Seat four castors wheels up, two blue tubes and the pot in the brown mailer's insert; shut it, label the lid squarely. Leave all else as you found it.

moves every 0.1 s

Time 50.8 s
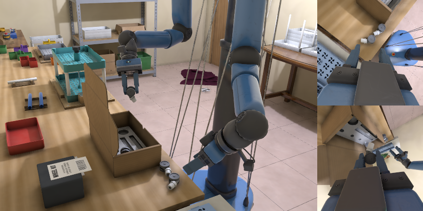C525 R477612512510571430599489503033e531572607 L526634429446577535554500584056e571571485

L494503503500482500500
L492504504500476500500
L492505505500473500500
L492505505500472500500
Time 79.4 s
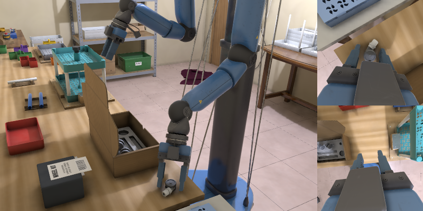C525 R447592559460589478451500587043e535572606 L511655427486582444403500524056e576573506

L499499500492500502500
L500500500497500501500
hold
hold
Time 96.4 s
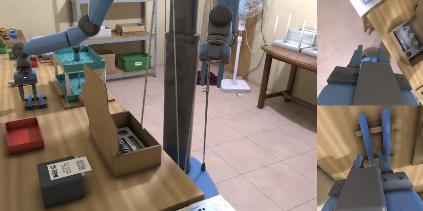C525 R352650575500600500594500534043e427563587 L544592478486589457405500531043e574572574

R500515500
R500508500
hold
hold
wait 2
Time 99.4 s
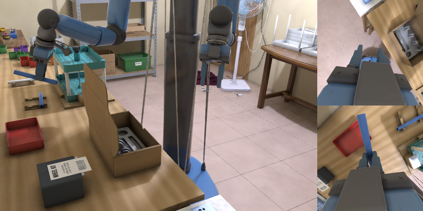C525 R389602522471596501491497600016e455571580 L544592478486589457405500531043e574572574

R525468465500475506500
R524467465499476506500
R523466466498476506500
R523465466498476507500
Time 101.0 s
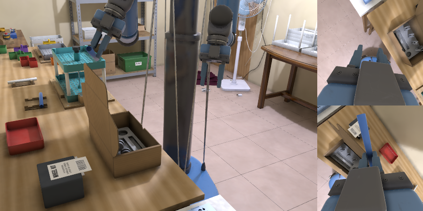C525 R453569477459581459409459510016e470568565 L544592478486589457405500531043e574572574

R538535490512482504500
R532541491512483501500
R526546493513485499500
R521549495513487497500
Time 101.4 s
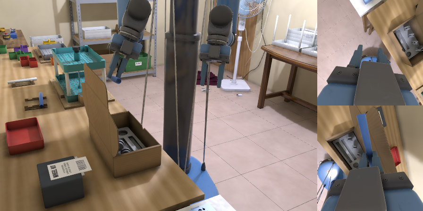C525 R467587473467588467411459480016e472568565 L544592478486589457405500531043e574572574

R517551498513489495500
R513553501513491494500
R509553504513493492500
R508552508513494490500
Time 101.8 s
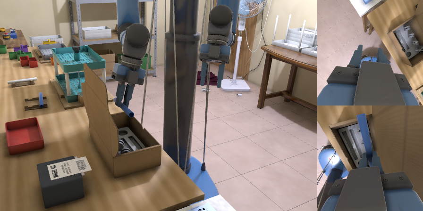C525 R472611474480596482411474461016e472568563 L544592478486589457405500531043e574572574

R507552511512496489500
R506552514512498487500
R504549514510499488500
R503544511507499492500
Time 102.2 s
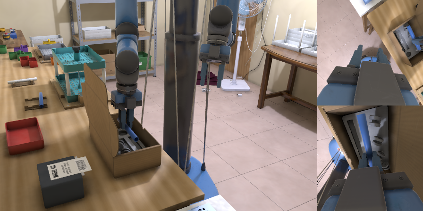C525 R474634479497600498410496456016e470567560 L544592478486589457405500531043e574572574

R502537507504500495500
R501526503
R500515501
R500506500
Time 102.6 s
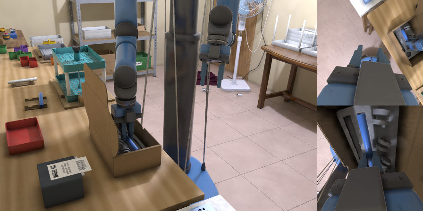C525 R475644481500600500410500456016e469566558 L544592478486589457405500531043e574572574

hold
hold
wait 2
R502503497498499499500
R504507494496499498500
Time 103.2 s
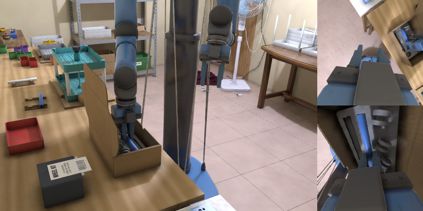C525 R475645480500600499410500456016e469566558 L544592478486589457405500531043e574572574

R503510495496499498500
R502511497
R500509499499500499500
R500506500
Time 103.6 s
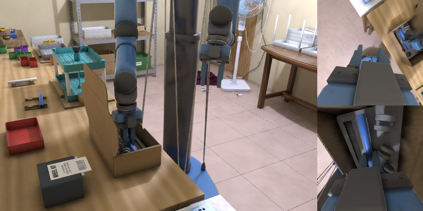C525 R476649478503600495411500455016e469566557 L544592478486589457405500531043e574572574

R499504502
R499504503
R499503503501500501500
R499502503502500501500
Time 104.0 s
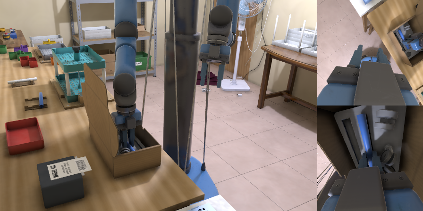C525 R475651479502600495411500455016e469566557 L544592478486589457405500531043e574572574

R499502501503500502500
R500503500504500502500
hold
R500501500501500501500
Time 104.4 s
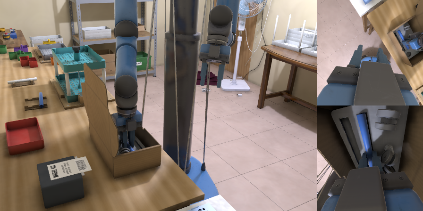C525 R475652480500600500411500455016e470564554 L544592478486589457405500531043e574572574

hold
hold
R500501500500500500510
R500501500500500500508
hold
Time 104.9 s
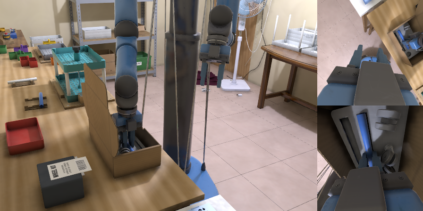C525 R475652480500600500411500455016e470564554 L544592478486589457405500531043e574572574

hold
hold
hold
R500496501
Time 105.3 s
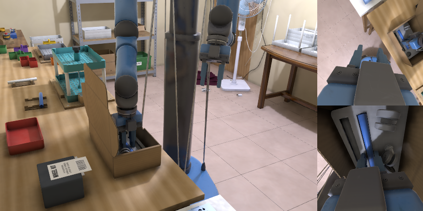C525 R475652480500600500411500455024e470564554 L544592478486589457405500531043e574572574

R500487500
R500477499
R500469498499500500500
R500462495496499502500
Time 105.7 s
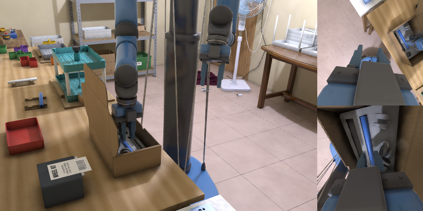C525 R475640479499600499411499455024e470566557 L544592478486589457405500531043e574572574

R499455490492497506500
R499450486489496508500
R500449485487497509500
R499448486486498510500
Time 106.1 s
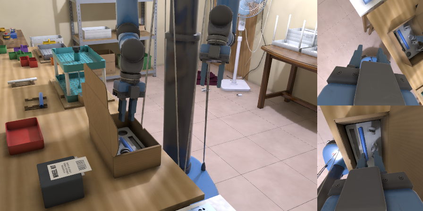C525 R475622474490598484414483452024e471568563 L544592478486589457405500531043e574572574

R497447489485498509500
R494446492485499508500
R492447496486500508500
R488448499487501507500
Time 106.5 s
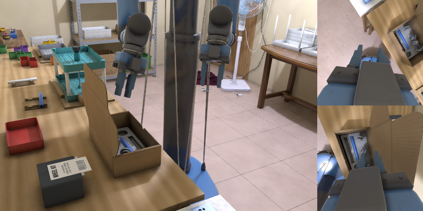C525 R472595470477589461418460458024e472569567 L544592478486589457405500531043e574572574

R483449502488502506500
R477452504490503505500
R470456506492504504500
R462464508494504504500
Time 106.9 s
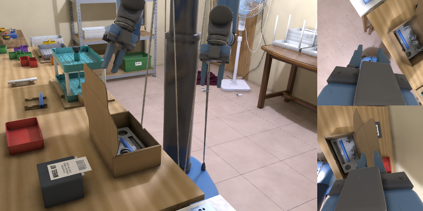C525 R461575473469581450419450469024e471570569 L544592478486589457405500531043e574572574

R456474508497504503500
R452485509501504502500
R450495510504504502500
R450504512506503501500
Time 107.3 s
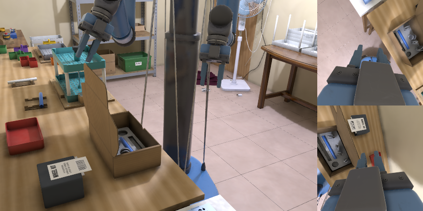C525 R440570477464581454419448472024e466570569 L544592478486589457405500531043e574572574

R451512513507502500500
R453517516508502499500
R456521519509502498500
R459524523509501497500
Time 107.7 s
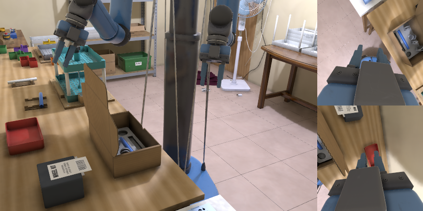C525 R419578485466587465417454467024e460570570 L544592478486589457405500531043e574572574

R462526525509500497500
R466528528510500497500
R469529531510501497500
R471530533509501496500
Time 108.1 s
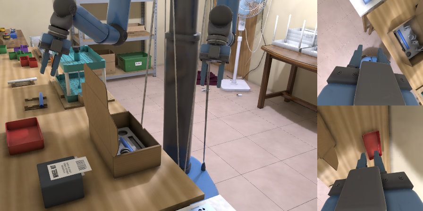C525 R404591498470593478415464462024e457570573 L544592478486589457405500531043e574572574

R474530535509501496500
R475529537508501496500
R476528538508500496500
R477526539508500496500
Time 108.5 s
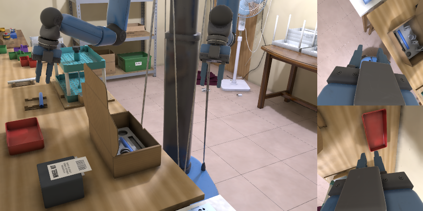C525 R393604514477597490413475458024e455571578 L544592478486589457405500531043e574572574

R477524540507501496500
R476523540506501496500
R475522541505502495500
R475519541504502495500
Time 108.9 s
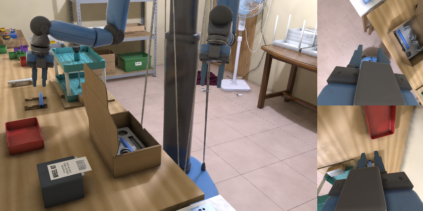C525 R383614532485599499410486459024e454571582 L544592478486589457405500531043e574572574

R475517541503502496500
R475516542502502496500
R476515543501502496500
R477514544500502496500
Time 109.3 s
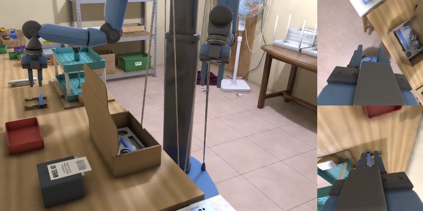C525 R372622551492600501408493461024e450571584 L544592478486589457405500531043e574572574

R479513545500502496500
R481513546500502496500
R483513546500502497500
R486512546500502498500
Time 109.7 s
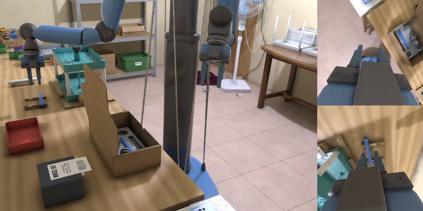C525 R365627569497600500407497463024e444570588 L544592478486589457405500531043e574572574

R490512545500502498500
R493510538
R496506527500501499500
R498503515
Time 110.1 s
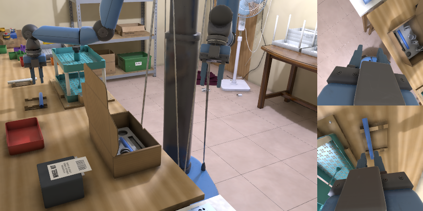C525 R361631586500600499406500465024e441569591 L544592478486589457405500531043e574572574

R499502506
hold
hold
R501499499
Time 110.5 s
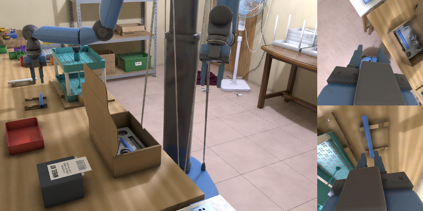C525 R361632587500600500406500465024e441569592 L544592478486589457405500531043e574572574

hold
hold
R500508500500500500518
R500517500
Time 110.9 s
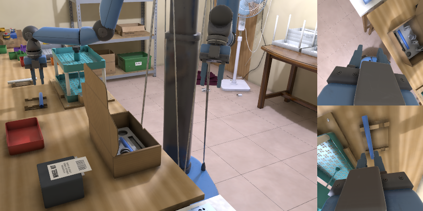C525 R361634587500600500406500465024e441569592 L544592478486589457405500531043e574572574

R500527499
R500533499
R500531499
R500525500
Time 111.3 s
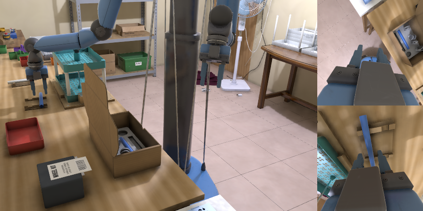C525 R361646586500600500406500465042e439569591 L544592478486589457405500531043e574572574

R500520500
R500515500
R500508500
hold
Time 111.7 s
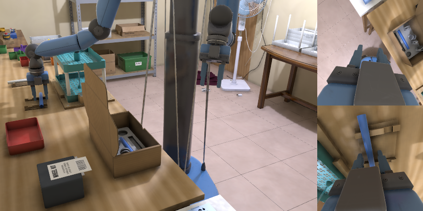C525 R361653586500600500406500465042e437568591 L544592478486589457405500531043e574572574

hold
hold
R500500500500500500471
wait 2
R500499500
hold
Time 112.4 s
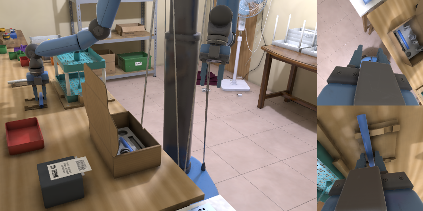C525 R361653586500600500406500465021e437568591 L544592478486589457405500531043e574572574

hold
hold
hold
R500495500500500500495
R500486500
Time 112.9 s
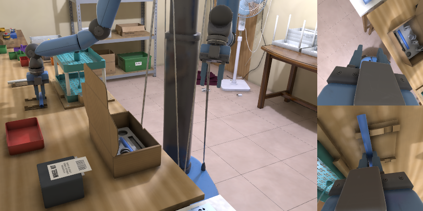C525 R361653586500600500406500465016e437568591 L544592478486589457405500531043e574572574

R500476497
R501467493501500500500
R505465483502500502500
R509467469502499504500
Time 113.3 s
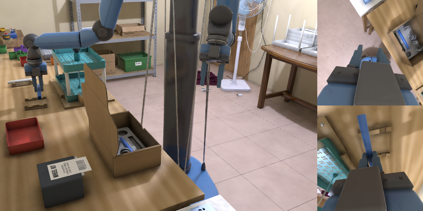C525 R362639583498600501406498465016e442569590 L544592478486589457405500531043e574572574

R513470461502499504500
R517472459502499504500
R521473459501500505500
R524474461500500504500
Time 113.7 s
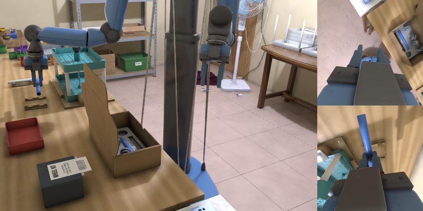C525 R369626565490599504407493464016e451571588 L544592478486589457405500531043e574572574

R527474463499500503500
R529475464499500503500
R531475464498500503500
R532475465497500503500
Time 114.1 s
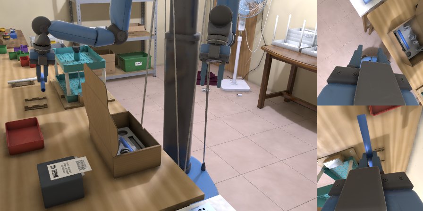C525 R382615549485599503407487465016e458572587 L544592478486589457405500531043e574572574

R533475466496499503500
R532474465495498503500
R531473466494498503500
R530471466493498504500
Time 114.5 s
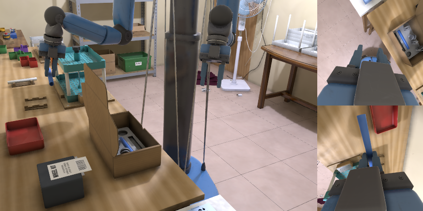C525 R396603534479598496409479464016e462573588 L544592478486589457405500531043e574572574

R529470466492497504500
R529468466492496504500
R529467467491496505500
R530466468490497505500
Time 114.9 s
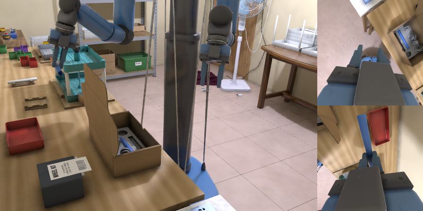C525 R408589519472595483413468463016e463573587 L544592478486589457405500531043e574572574

R531466470489497505500
R532466472489496505500
R534466474489496504500
R536468475489497502500
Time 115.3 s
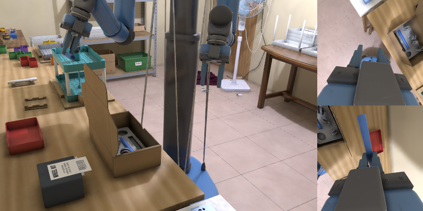C525 R423574507467588467418455465016e464573584 L544592478486589457405500531043e574572574

R539471476489497501500
R543476476490498500500
R545486476492499498500
R546500477496499496500
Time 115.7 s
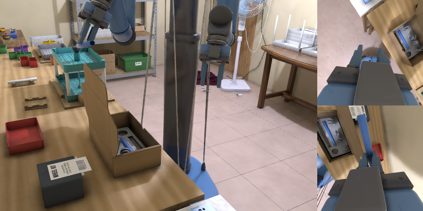C525 R441564496467582454419451470016e466572580 L544592478486589457405500531043e574572574

R543516479502500494500
R536532482507501494500
R529542485510501495500
R524547488512501495500
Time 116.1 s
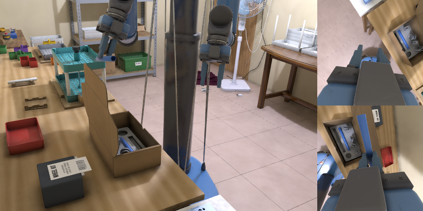C525 R458576488473588461415459467016e469571575 L544592478486589457405500531043e574572574

R520549491513501495500
R519550493512500495500
R518551495511500495500
R518551497511499495500
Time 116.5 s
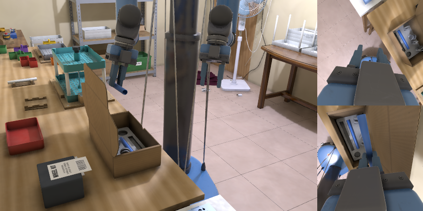C525 R466595484479595477412471462016e470570571 L544592478486589457405500531043e574572574

R519549497511498494500
R521549497510498492500
R522549498508498491500
R524548500507498491500
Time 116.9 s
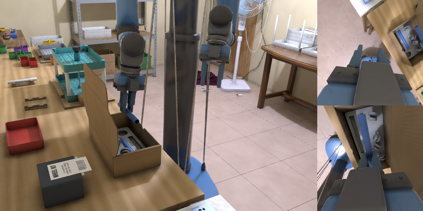C525 R476621483490599493411488456016e471569566 L544592478486589457405500531043e574572574

R522546500506499492500
R516543501504499494500
R509536501502500496500
R504527501
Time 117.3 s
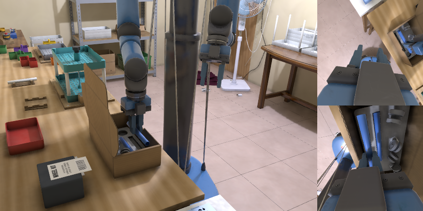C525 R483640483499600501411500454016e472567561 L544592478486589457405500531043e574572574

R501516500
R500506500
hold
hold
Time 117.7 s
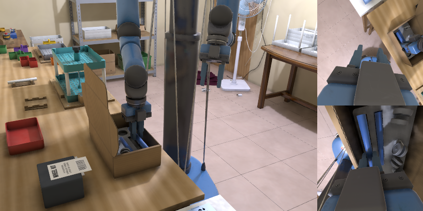C525 R483644483500600500411500455016e472567560 L544592478486589457405500531043e574572574

hold
R501503499497500499500
R501507497495500498500
R501510497496500498500
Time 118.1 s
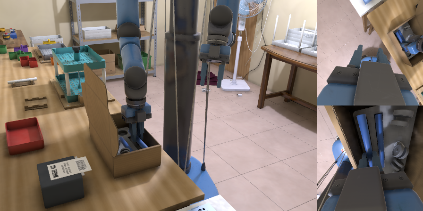C525 R483646482502600496411500455016e472567561 L544592478486589457405500531043e574572574

R500511499
R500509499
R500507500
R499504501
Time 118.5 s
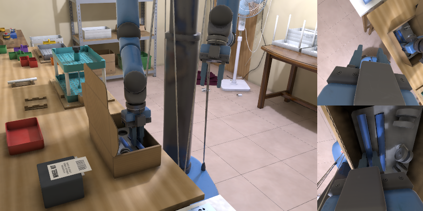C525 R484650482502600495411500455016e472567561 L544592478486589457405500531043e574572574

R499503503
R499502503
R499501503502500501500
R499502501504500502500
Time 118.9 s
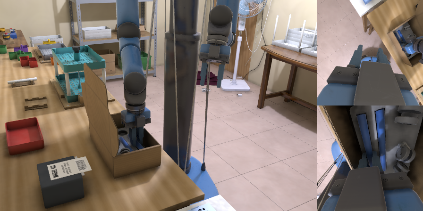C525 R483651483501600497411500455016e472567561 L544592478486589457405500531043e574572574

R500502500504500502500
R500501500
hold
hold
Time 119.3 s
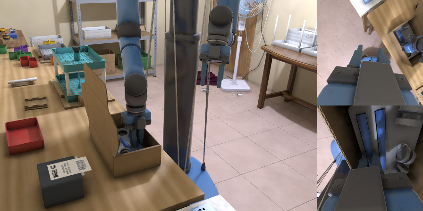C525 R483652483500600500411500455016e472566558 L544592478486589457405500531043e574572574

hold
hold
R499500501
R498500502
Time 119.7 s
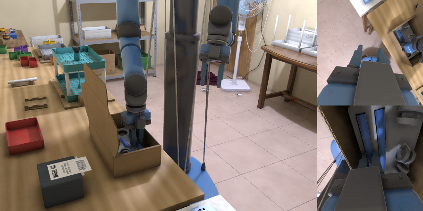C525 R483652484500600500411500455016e472566558 L544592478486589457405500531043e574572574

R498500502
R498500502
hold
hold
